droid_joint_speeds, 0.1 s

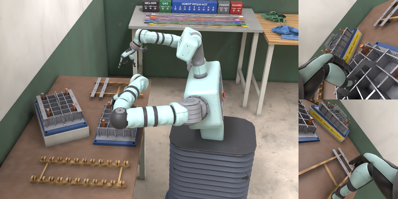R joints 55 86 -21 111 112 -86 42, 519 -312 170, 0 0 -100, 92 40 0, 58, tips 13 -9 104, 13 87 105, 5 36 66. L joints 93 49 -66 129 98 -127 142, 470 66 112, 9 2 -100, -99 -6 -9, 14, tips 12 -26 105, 17 -52 105, 3 -52 105. Torso joints 179. Base. Camera 18 1536 1105, 17 -84 -52, -98 -20 0

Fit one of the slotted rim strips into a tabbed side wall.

[0.00, 0.00, 0.00, 0.00, 0.00, 0.00, 0.00, 0.25, 0.000, -0.011, -0.006, 0.000, 0.000, 0.000, -0.001, 0.000, -0.010, 0.00, 0.00, 0.00, 0.00, 0.00, 0.00, 0.00, 0.82, 0.000, 0.000, 0.000, 0.000, 0.000, 0.000, 0.000, 0.000, 0.000, 0.000, 0.000, 0.000, 0.00]
